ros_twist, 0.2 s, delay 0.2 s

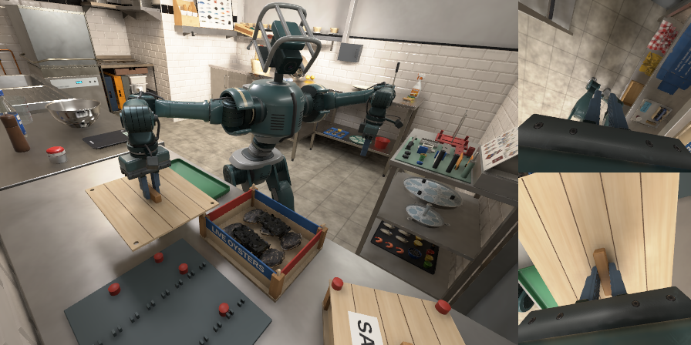R 239 -584 143, 1 -1 -100, 24 -97 1, 17. L 380 202 166, 0 0 -100, 44 -90 0, 14. Base. Camera 827 -663 543, -69 52 -51, 57 82 8

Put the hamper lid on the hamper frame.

right_twist: {linear: {x: 0.148, y: 0.183, z: -0.003}, angular: {x: 0.00, y: 0.00, z: 0.00}}
right_gripper: {position: 0.000}
left_twist: {linear: {x: 0.000, y: 0.000, z: 0.000}, angular: {x: 0.00, y: 0.00, z: 0.00}}
left_gripper: {position: 0.014}
cmd_vel: {linear: {x: 0.000, y: 0.000}, angular: {z: 0.00}}
